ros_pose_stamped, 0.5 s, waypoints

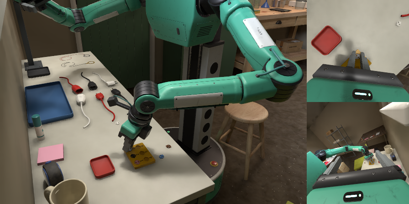R 625 -66 429, -17 98 -7, 94 14 -31, 110. L 574 316 25, 13 -31 -94, -91 -41 1, 15. Camera 898 854 527, -55 -69 -48, -79 62 1
right_pose: {position: {x: 0.6247, y: -0.0663, z: 0.4286}, orientation: {x: -0.555, y: -0.477, z: -0.352, w: 0.584}}
right_gripper: {position: 0.1100}
left_pose: {position: {x: 0.5741, y: 0.3162, z: 0.0250}, orientation: {x: 0.828, y: -0.534, z: 0.143, w: 0.096}}
left_gripper: {position: 0.0152}

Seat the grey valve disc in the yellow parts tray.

right_pose: {position: {x: 0.6248, y: -0.0663, z: 0.4286}, orientation: {x: -0.555, y: -0.477, z: -0.352, w: 0.584}}
left_pose: {position: {x: 0.5743, y: 0.3161, z: 0.0225}, orientation: {x: 0.828, y: -0.533, z: 0.144, w: 0.096}}
left_gripper: {position: 0.0302}
